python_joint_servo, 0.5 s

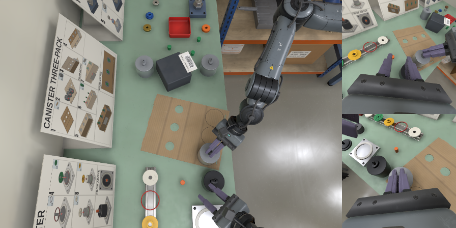R joints 89 9 -94 86 -45 -18 -71, 573 165 96, 44 54 -72, 78 -63 0, 8. L joints 40 65 -24 105 -60 -2 -106, 587 310 160, 61 -51 -60, -64 -77 0, 37. Torso joints 373. Base. Camera 720 333 954, 1 -32 -95, -99 -11 3
right.servo_j([1.555, 0.150, -1.645, 1.498, -0.778, -0.320, -1.240])
right.gripper.move(0.008)
left.servo_j([0.696, 1.133, -0.427, 1.838, -1.053, -0.032, -1.843])
left.gripper.move(0.037)
torso.move(0.373)
base.move(0.000, 0.000, 0.000)

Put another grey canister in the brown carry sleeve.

right.servo_j([1.554, 0.152, -1.646, 1.499, -0.776, -0.319, -1.241])
right.gripper.move(0.028)
